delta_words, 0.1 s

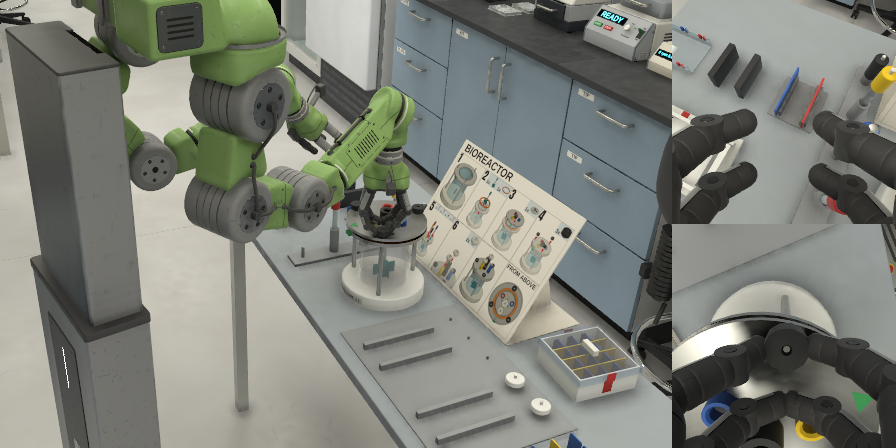R 125 844 1510, 0 100 0, -100 0 -8, 19, tips 18 -15 146, 18 19 146, -18 5 142, -18 -4 142. L 2 786 1768, 42 75 50, 76 0 -65, 32, tips 18 24 147, 18 -24 147, -18 -25 147, -18 24 147. Base. Camera 1033, 2 49 87, 100 -3 0

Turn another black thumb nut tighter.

R right 7 near 1 cw 27 close 15t501539474i500447460m500462468r500538468 L right 0 open 1i500500501m500500500r500500500 B500500500
